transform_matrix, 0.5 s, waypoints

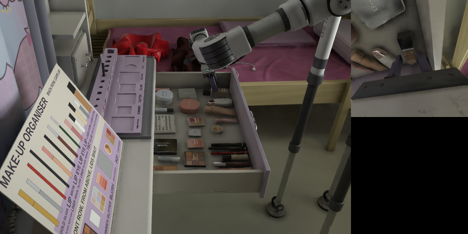R 451 -336 42, -32 11 -94, -32 -95 -1, 40. Base. Camera 884 899 804, -17 -80 -58, -98 20 2
matrix: 0.892 -0.316 -0.324 0.451 -0.295 -0.949 0.114 -0.336 -0.343 -0.006 -0.939 0.042; gripper: 0.040
base: 0.000 0.000 0.000

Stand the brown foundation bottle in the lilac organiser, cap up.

matrix: 0.890 -0.322 -0.322 0.452 -0.301 -0.947 0.115 -0.337 -0.342 -0.005 -0.940 0.022
